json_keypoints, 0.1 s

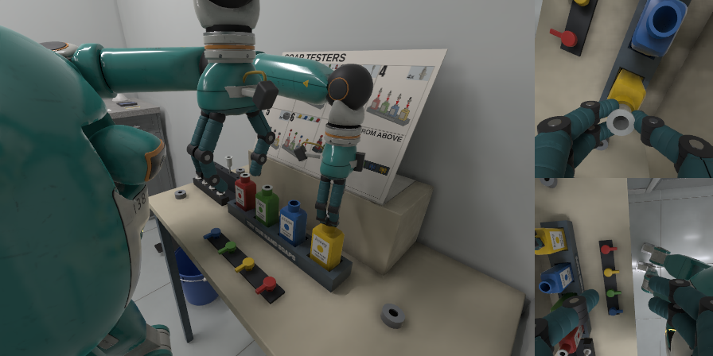R 294 -122 275, -1 0 -100, -96 -29 1, 49, tips 0 -33 145, 12 32 147, -12 32 146. L 481 -117 148, -3 -4 -100, 78 62 -5, 9, tips 0 14 146, 12 -13 147, -12 -12 147. Base. Camera 210 -440 427, 34 83 -44, 92 -38 0
{"right": {"points": [295.2, -121.6, 395.3, 327.3, -111.6, 275.1, 261.6, -131.5, 275.4], "thumb": [0.0, -33.5, 145.5], "index": [11.5, 32.5, 146.7], "middle": [-11.5, 32.2, 146.4]}, "left": {"points": [484.8, -111.8, 267.7, 492.3, -107.4, 147.1, 469.4, -125.7, 148.6], "thumb": [0.0, 13.9, 145.7], "index": [11.5, -12.9, 147.0], "middle": [-11.5, -12.3, 146.8]}, "base": [0.0, 0.0, 0.000]}

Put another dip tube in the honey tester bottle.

{"right": {"points": [295.4, -121.5, 395.4, 327.6, -111.4, 275.2, 261.7, -131.3, 275.6], "thumb": [0.0, -33.0, 145.5], "index": [11.5, 32.0, 146.7], "middle": [-11.5, 32.5, 146.4]}, "left": {"points": [484.8, -111.9, 267.9, 491.5, -108.3, 147.4, 470.1, -125.0, 148.7], "thumb": [0.0, 12.9, 145.7], "index": [11.5, -12.9, 146.0], "middle": [-11.5, -13.3, 146.8]}}
